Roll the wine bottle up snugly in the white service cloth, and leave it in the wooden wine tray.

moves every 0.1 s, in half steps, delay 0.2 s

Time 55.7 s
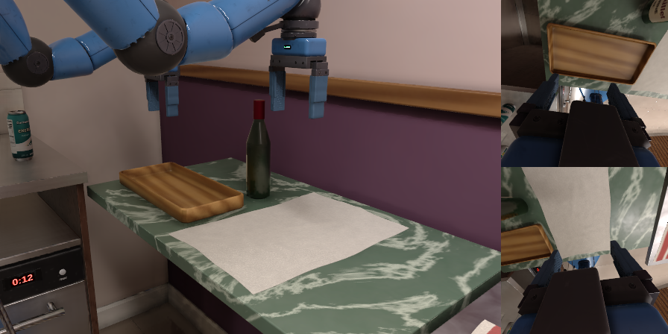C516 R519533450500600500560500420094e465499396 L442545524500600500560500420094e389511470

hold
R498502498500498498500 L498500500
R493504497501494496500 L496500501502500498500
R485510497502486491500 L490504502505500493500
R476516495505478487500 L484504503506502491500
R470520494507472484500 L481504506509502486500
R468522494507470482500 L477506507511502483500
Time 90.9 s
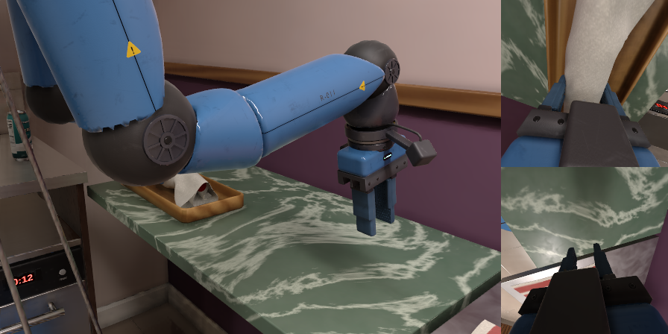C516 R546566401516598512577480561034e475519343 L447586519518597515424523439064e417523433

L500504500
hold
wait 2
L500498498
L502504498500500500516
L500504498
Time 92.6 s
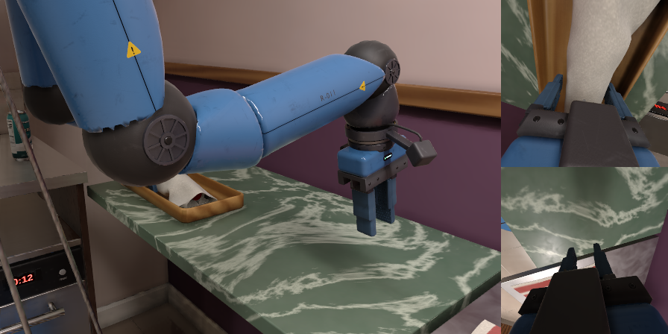C516 R546567401516598512577480561034e475519343 L445590518517597514424522439080e417523432

L495478497
L493462495
L492448491502500498500
L492436489503500495500
L490428492503500495500
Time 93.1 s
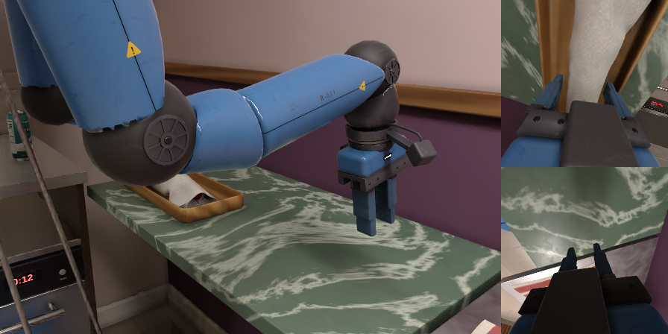C516 R546567401516598512577480561034e475519343 L444584517517597515424523439080e417523431

L488420492505500493500
L490416492506500491500
L493422493507500493500
L495432495507502493500
L495450497505502493500
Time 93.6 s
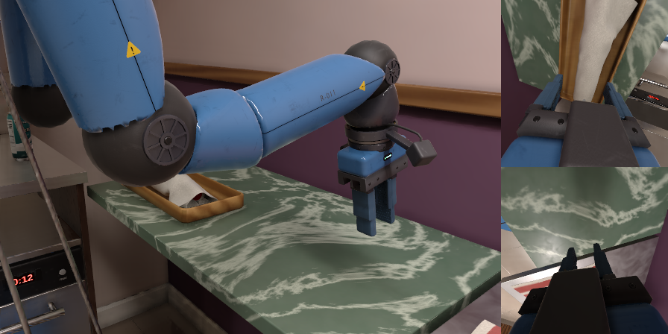C516 R546567400516598512577480561034e475519343 L442563515524595520426531440080e416523426

L497470496
L498488498
L500496500
hold
hold
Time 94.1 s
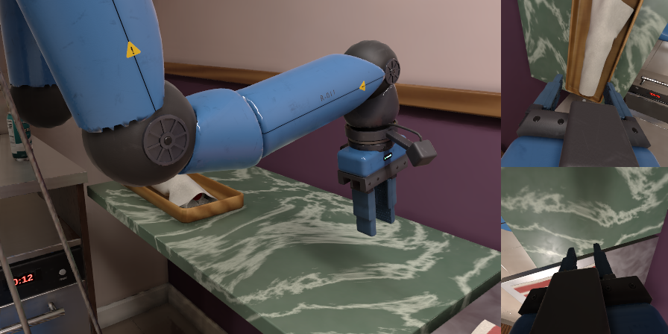C516 R546566400516598512577480561034e475519343 L441553514527594522427535441080e416523425

hold
hold
hold
hold
hold
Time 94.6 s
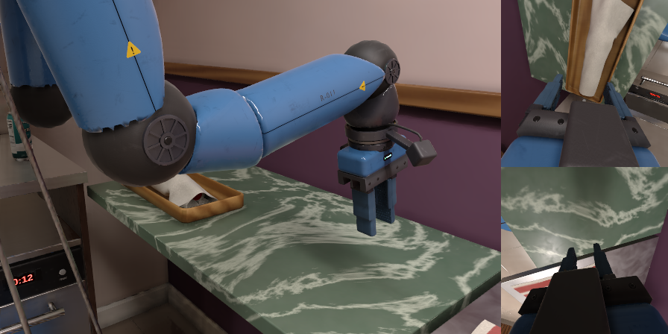C516 R546566400516598512577480561034e475519343 L441553514527594522427535441080e416523425

hold
hold
hold
hold
hold
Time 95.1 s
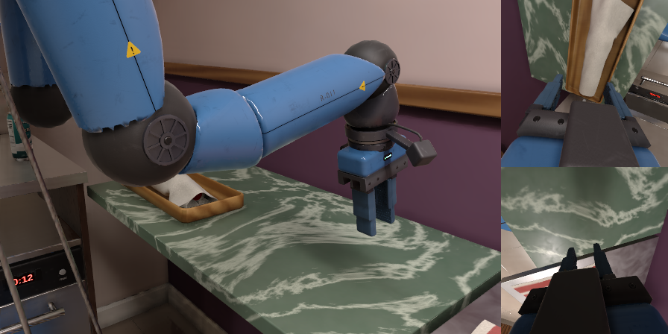C516 R546566400516598512577480561034e475519343 L441553514527594522427535441080e416523425

done
